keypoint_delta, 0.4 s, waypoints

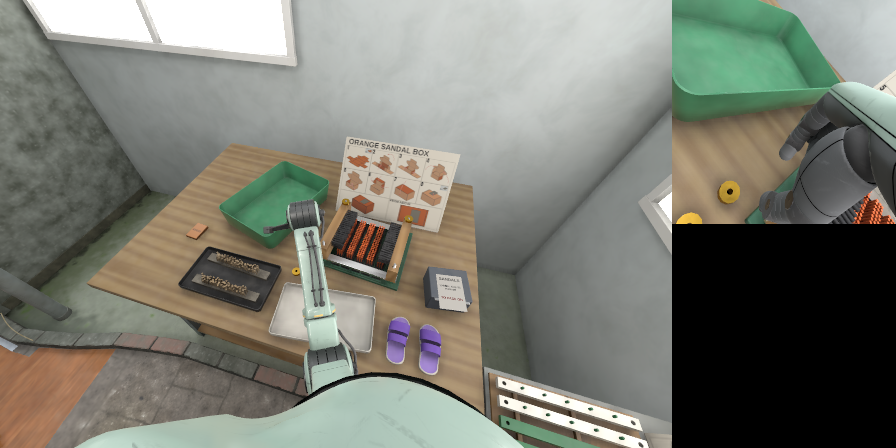R -99 692 566, 1 100 0, -6 0 100, 24, tips 20 26 148, 20 86 150, 8 52 90, -13 48 80. Base. Head 28 48. Camera 813, 0 74 67, 100 0 0

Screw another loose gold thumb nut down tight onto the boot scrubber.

R483567495499501496496501504t500500500i500499500m500500500r500500500 B500500500
